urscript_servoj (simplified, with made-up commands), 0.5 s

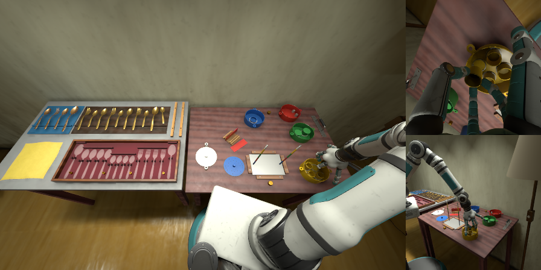R joints 35 34 113 3 18 -135, 511 -307 89, 22 -13 -97, -12 98 -16, 32, tips 0 -24 146, 99 -32 140, 14 19 147, -14 19 147, -98 -32 140. Torso joints 655. Base. Camera 8 208 847, 51 18 -84, 32 -95 0
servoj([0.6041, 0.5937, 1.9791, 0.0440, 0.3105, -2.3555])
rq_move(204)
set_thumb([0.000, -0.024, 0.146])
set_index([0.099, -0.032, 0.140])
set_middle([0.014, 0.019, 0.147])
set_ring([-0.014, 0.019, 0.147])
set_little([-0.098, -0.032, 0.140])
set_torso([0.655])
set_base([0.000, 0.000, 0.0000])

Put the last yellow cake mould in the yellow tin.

servoj([0.6029, 0.6506, 1.9599, 0.0561, 0.2866, -2.3661])
rq_move(229)
set_thumb([0.000, -0.020, 0.145])
set_index([0.098, -0.032, 0.140])
set_middle([0.012, 0.016, 0.146])
set_ring([-0.013, 0.016, 0.145])
set_little([-0.099, -0.032, 0.140])
